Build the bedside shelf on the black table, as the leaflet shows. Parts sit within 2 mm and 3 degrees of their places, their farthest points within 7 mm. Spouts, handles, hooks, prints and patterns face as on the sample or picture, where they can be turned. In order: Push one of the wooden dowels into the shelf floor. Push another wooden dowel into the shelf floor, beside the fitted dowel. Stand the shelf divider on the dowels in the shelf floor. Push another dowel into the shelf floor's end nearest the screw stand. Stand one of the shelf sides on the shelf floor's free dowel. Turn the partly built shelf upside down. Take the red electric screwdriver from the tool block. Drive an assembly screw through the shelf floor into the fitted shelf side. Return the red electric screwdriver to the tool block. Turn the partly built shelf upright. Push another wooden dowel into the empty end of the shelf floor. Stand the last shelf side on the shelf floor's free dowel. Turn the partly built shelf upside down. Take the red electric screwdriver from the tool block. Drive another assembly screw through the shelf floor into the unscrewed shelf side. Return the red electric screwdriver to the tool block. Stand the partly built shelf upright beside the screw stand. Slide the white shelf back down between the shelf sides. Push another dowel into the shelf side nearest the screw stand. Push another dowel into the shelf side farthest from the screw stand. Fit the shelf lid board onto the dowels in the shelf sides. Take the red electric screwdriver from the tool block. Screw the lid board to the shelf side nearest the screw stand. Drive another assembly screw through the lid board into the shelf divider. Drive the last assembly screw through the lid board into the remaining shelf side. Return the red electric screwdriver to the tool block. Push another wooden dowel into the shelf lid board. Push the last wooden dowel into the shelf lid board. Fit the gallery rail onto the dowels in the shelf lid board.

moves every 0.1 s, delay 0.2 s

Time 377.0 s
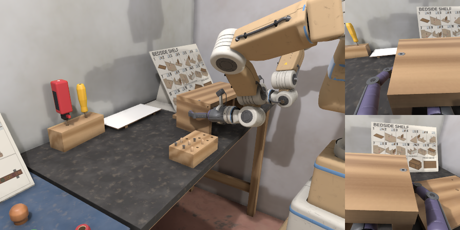C521 R568587537428517567568500573009t500487643i500512644e627521522 L519587485428517567568500573008t500513644i500488644e538524427

Rt500534477 Lt500465476
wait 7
R501496499 L501496499
R501494499 L501494499
R501490499499500499500 L501490498499500499500
R502486498497500497500 L502486498497500498500
R502483497495500494500 L502483497495500495500
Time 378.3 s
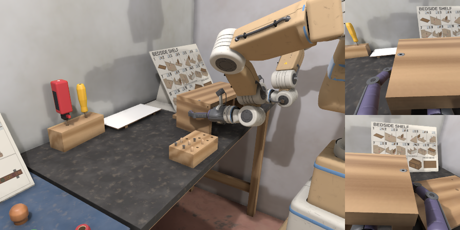C521 R568586537428517567568500573009t500487643i500512644e628520523 L519586485428518567568500573008t500513644i500488644e537523426

R503480497492500492500 L503480497493500492500
R503480496490500490500 L503480496490500489500
R503481496488500487500 L504480496488500487500
R503482495487500486500 L504482495487501486500
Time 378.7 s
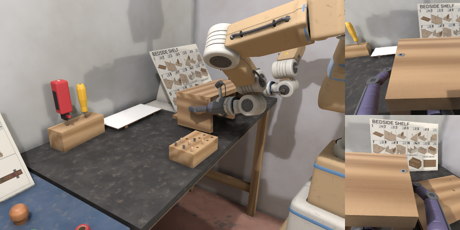C521 R568580537430531565568500573009t500487643i500512644e634514531 L520580484430530564568500574008t500513644i500488644e529518419

R503483495487500487500e511494510 L504483495487501486500
R503485495487500487500e501482506 L504485496486500486500
R503487495487500486500e496467503 L503488496486500486500e494467500
R503491495486500485500e496463502 L503490496486500486500e495461500
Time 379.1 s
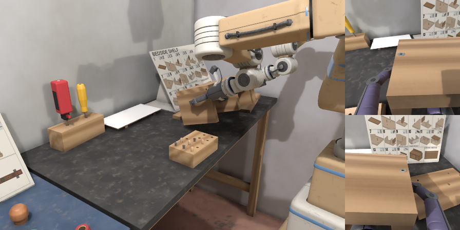C521 R569574535440558556568500573009t500486643i500512644e639511536 L521574483441558555568500573008t500513644i500488644e524511415

R503493496487500486500e497463500 L503493496487500486500e497462499
R502495496487500487500e498469499 L503495496487500486500e499465500
R502497497487500486500e499480499 L502497496487500486500e502472501
R502500497486500486500 L502500497487500486500e502485501
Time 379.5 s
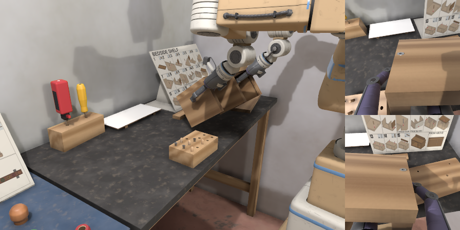C521 R570573534453577544568500573009t500486643i500512644e638496536 L522573482453577543568501573008t500513644i500488644e523495415

R502502497486500486500e494491495 L502502497487500486500
R502505497486500486500 L502504498487500486500
R502506497487500487500 L501506497487500486500
R502508497488500488500e485500487 L501508497488500487500
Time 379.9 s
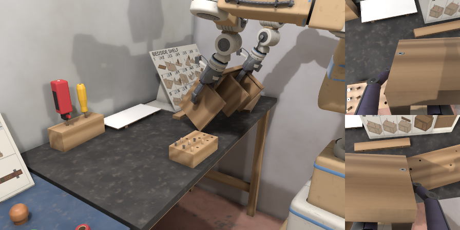C521 R571575532471592527568500573009t500487643i500512644e635493535 L523575480470592527568501573008t500513644i500488644e524491417

R502508497490500490500 L502508498490500489500
R501507499493500493500 L501508498493500493500
R500507500495500495500e487502488 L500507500496500495500e510500513
R497506502 L498506502498500498500
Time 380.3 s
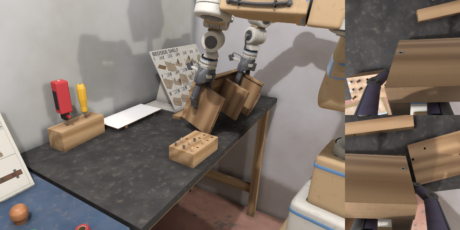C521 R572580531488599511569500573009t500487643i500512644e630494530 L523580479488599511568501573008t500513644i500488644e528494422

R496505504 L496505504
R496505504 L495505505t500466477i500549457
R495505505 L495505505
R495505504 L496505504
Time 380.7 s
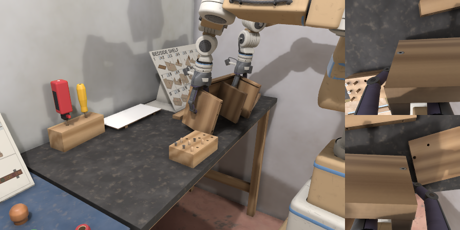C521 R570584533491599508569500573009t500487643i500512644e627495527 L522584481491599507569501573008t500513644i500488644e531494425

R496504503 L496505504
R498503502 L498503503
R499501501 L499501501
R500499500
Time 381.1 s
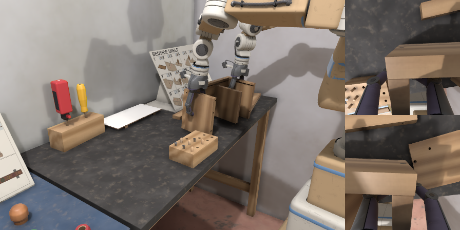C521 R568587535491599508569500573009t500487643i500512644e624498524 L519587483491599507569501573008t500513644i500488644e533497428

L501499499
hold
hold
L501498499
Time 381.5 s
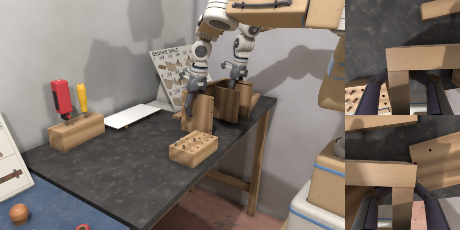C521 R567588535491599508569500573009t500487643i500512644e624498523 L519587483491599508569501573008t500513644i500487644e534497428

hold
R501497499
R501499499t500527485i500460472 L501499499t500473485i500541471
Rt500510496i500484493 Lt500490496i500517493
R502498499t500499500i500501500 L502499498t500501500i500499500
R502498499502500501500t500497500i500503500 L502498498501500502500t500503500i500497500
R503498498504500503500t500495500i500504500 L502498498503500503500t500505500i500496500
R504495497506500506500t500491501i500509501 L503496497506500506500t500510501i500491501
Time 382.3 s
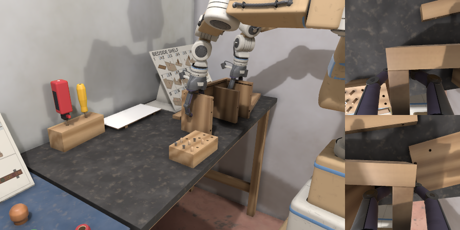C521 R567588535491599508569500573013t500485644i500514645e624498524 L519587483491599508569501573012t500514644i500485645e533497428

R505493496509500509500t500492502i500510502 L504494496509500509500t500509501i500490501
R507491495511500512500i500508502 L505491494512500512500t500506501i500493501
R507490494513500514500i500504501 L507490494514500513500
R508490493513500514500 L508490493514500514500t500501501
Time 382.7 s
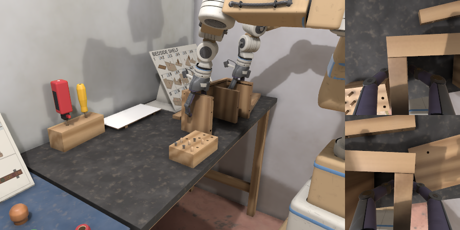C521 R568586535481596519568499573030t500476645i500522646e631496531 L519586483480596517568501573030t500524645i500477646e527495421

R508491493513500514500t500499500 L508492493513501514500
R508493493513500514500 L507494493513501514500
R507496493514500514500 L507496493513500514500
R506500494514500514500 L506499494514500514500
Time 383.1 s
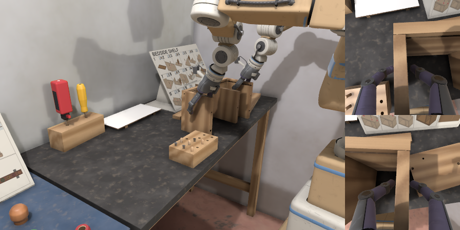C521 R571582532460583538569500573034t500475646i500525646e635495535 L522582480460583538569500572033t500525646i500475646e524495416

R505502495514500514500 L505501496514500515500
R504504498514501514500 L503503497514500515500
R502504499514500515500 L501504499514500515500
R499505500514500515500 L500506500514500515500
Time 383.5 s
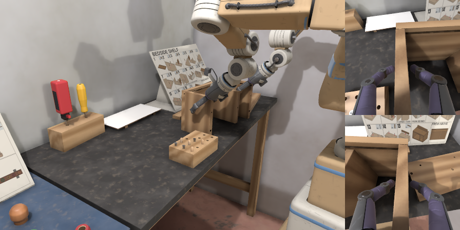C521 R572583531445565553569500572034t500474646i500525646e631502531 L523582479445565553569500572033t500525646i500475646e526502419

R497507501514500515500e498542488 L500507502514500515500e512539505
R496507502514500514500e501538490 L497507504513500514500
R496507504514500514500e497526486 L496507505513500514500
R496504505513500513500 L495504505513500514500
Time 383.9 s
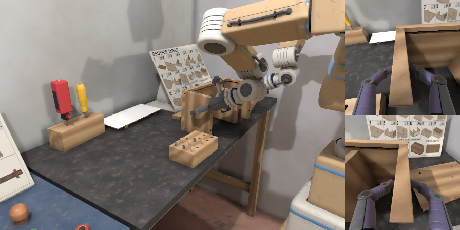C521 R571585532435544562569500573034t500474646i500525646e630518527 L522585480435544562569500572033t500525646i500475646e530517422

R496503505512500512500t500504500i500495500 L495503504512500512500t500495500i500504500
R496502504509500509500 L496502504509500509500
R497500503506500507500t500504500 L498500503506500506500t500495500
R499499501t500504500i500495500 L499499501503500504500t500495500i500504500
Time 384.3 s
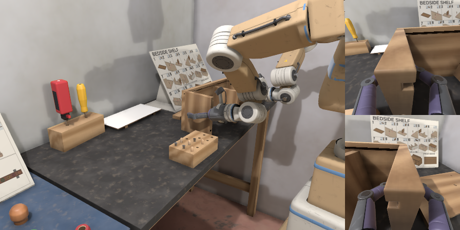C521 R568587534429520567569500573030t500476646i500523646e627525520 L519587483429520568569500572029t500523646i500477646e538524426

R500499499501500501500t500504500i500495500 Lt500495500i500504500
Rt500504500 Lt500495500
Rt500504500i500495500 Lt500495500i500504500
Rt500504500i500495500 Lt500495500i500504500
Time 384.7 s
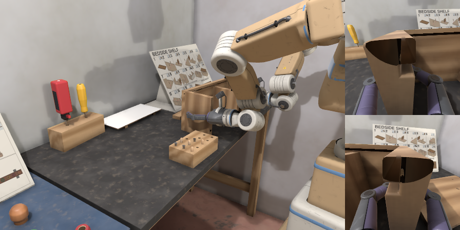C521 R567587535428514568569500573019t500481646i500517646e626526518 L519587484428514568569500572018t500517646i500481646e539525427

Rt500504500i500495500 Lt500498500i500504500
Rt500503499i500494498 Lt500496498i500505498
Rt500519490i500472484 Lt500480490i500528486
Rt500533479i500455465 Lt500466478i500545467
Rt500538473i500449455 Lt500461471i500550457
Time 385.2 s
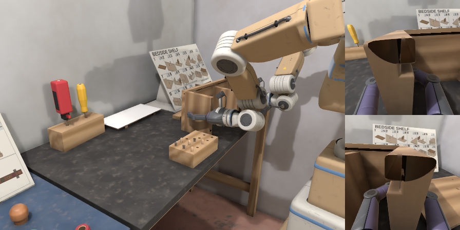C521 R567587535428514568569500573011t500485646i500513646e626526518 L519587483428514568569500572011t500513646i500485646e539525427

R502498499i500450456 Lt500462472
R502496499 L501497498i500550458
R502494499 L501494498
R502491500499500499500 L501491498499500499500
R502487500498500498500 L501487499498500498500
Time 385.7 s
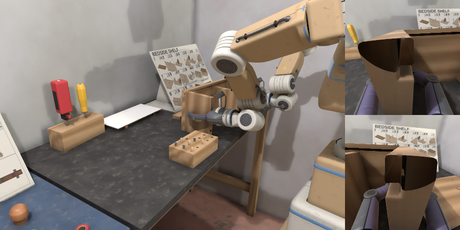C521 R567587535428514568569500573009t500487644i500512645e627526519 L519587484428514568569500572008t500511645i500486645e539525426

R502484499496500496500 L501485498496500496500
R502483499493500493500 L501483498493500493500
R503483499490500490500 L501483498490499490500
R503484498488500488500e511473521 L502484498489499488500
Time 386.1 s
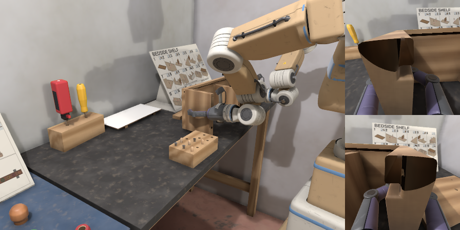C521 R567584535429521567569500573009t500487644i500512645e629521524 L519584483429521567569500572008t500511645i500486645e533520423

R503485498488500487500 L502485497488500486500
R503487498487500486500 L502487497487500486500e488460497
R503489498487500486500e502465509 L502489497486500486500
R503490498487500486500e503465508 L502491497486500486500
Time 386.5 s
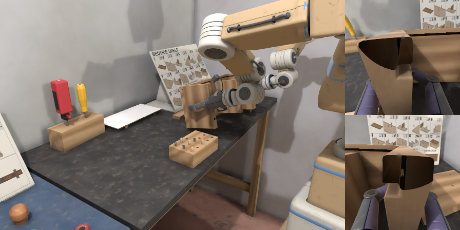C521 R568580534437548560569500572009t500487645i500512645e633512532 L520579483436548560569499573008t500511645i500486645e527508420

R503493499487500486500e506471508 L502493497487500486500
R502495499487500486500 L502496497487500486500
R502497499486500486500 L501498498486501486500
R502499499486500486500 L501499498486500486500
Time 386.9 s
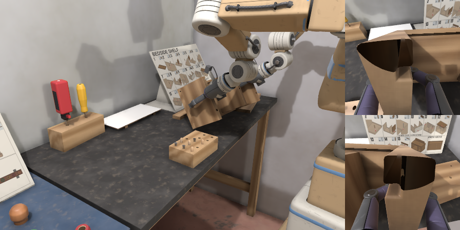C521 R569579534447568551569499573009t500487645i500512645e635501534 L521579482447568550568500573008t500511645i500486645e524497417

R502501500486500486500 L501501499487500486500
R501503500487500487500 L501503499487500486500
R501505499487500487500 L500506498487500486500
R502507499486500486500 L500508498486500486500
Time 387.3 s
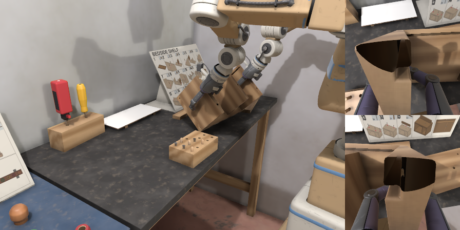C521 R570581533464586535569499573009t500487645i500512645e635498535 L521581481463586535569500573008t500511645i500486645e524494416

R502508500487500487500 L501509499488500487500
R501509500489500489500 L501509499489500489500
R501509500492500492500 L500509499492500491500
R500508500494500495500 L499507500495500494500
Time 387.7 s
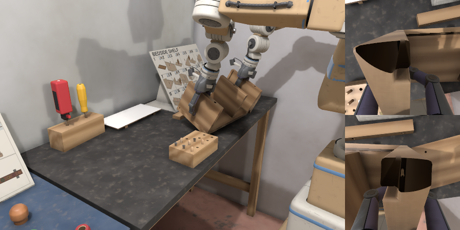C521 R570586532482597518569499573009t500487644i500512645e631499531 L522586481481597518569500573008t500511645i500486645e527497421

R499507502497500497500 L499507501497500497500
R498504503 L498507502
R497504503 L497507503
R497506504 L496507503
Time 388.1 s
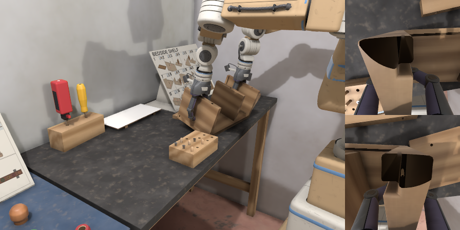C521 R570591533489599511569500573009t500487644i500512645e627502527 L521591481489599510569500573008t500511645i500486645e530500425

R498506503 L497507502
R499503502 L498506501
R499501501 L499503500
R500499500 L500501499
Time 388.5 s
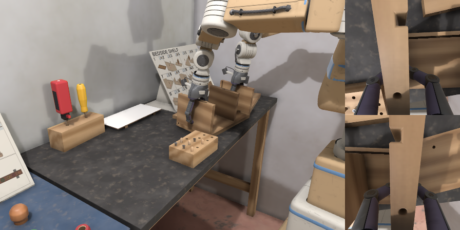C521 R568595535489599511569500573009t500487644i500512645e625504525 L519595483490599510569500573008t500511645i500486645e532502427

R501498499
hold
hold
hold
